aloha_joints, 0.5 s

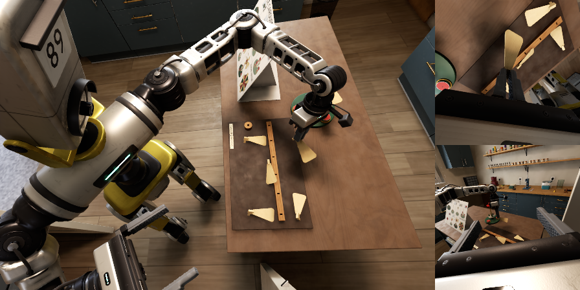R joints 38 32 -15 144 -102 60 -2, 332 -23 412, 32 94 -7, 94 -31 14, 110. L joints 89 84 -90 100 -77 86 -1, 381 408 174, -1 -23 -97, -29 -93 23, 7. Torso joints 475. Base. Camera 440 45 793, -37 27 -89, 78 61 -14
[1.561, 1.472, -1.568, 1.750, -1.343, 1.505, -0.023, 0.06, 0.661, 0.567, -0.258, 2.507, -1.782, 1.048, -0.030, 1.00, 0.475, 0.000, 0.000, 0.000]

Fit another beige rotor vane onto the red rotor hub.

[1.630, 1.609, -1.450, 1.835, -1.523, 1.567, 0.584, 0.00, 0.661, 0.567, -0.258, 2.508, -1.783, 1.049, -0.029, 1.00, 0.475, 0.000, 0.000, 0.000]
